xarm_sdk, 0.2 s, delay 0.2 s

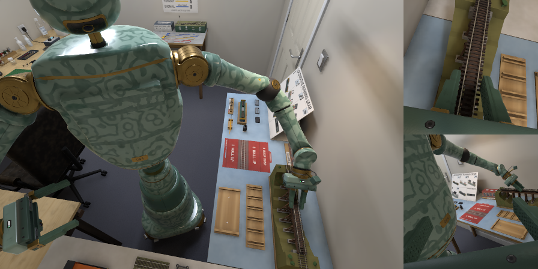R 322 -155 1258, -32 95 -7, 95 31 -5, 110. L 406 559 957, 65 -28 -71, -40 -92 0, 28. Base. Camera 580 147 1726, -63 14 -76, 25 97 -3
right.set_servo_cartesian([321.8, -155.1, 1258.1, -145.4, -85.2, 73.9])
right.set_gripper_position(850)
left.set_servo_cartesian([406.1, 558.5, 956.9, -179.9, -44.9, -23.5])
left.set_gripper_position(220)
base.move(0.0, 0.0, 0.0)

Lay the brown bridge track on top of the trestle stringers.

right.set_servo_cartesian([321.8, -155.2, 1258.1, -145.5, -85.2, 73.9])
left.set_servo_cartesian([408.5, 557.1, 949.4, -179.2, -44.4, -23.9])
left.set_gripper_position(0)
base.move(0.2, -0.1, 0.0)
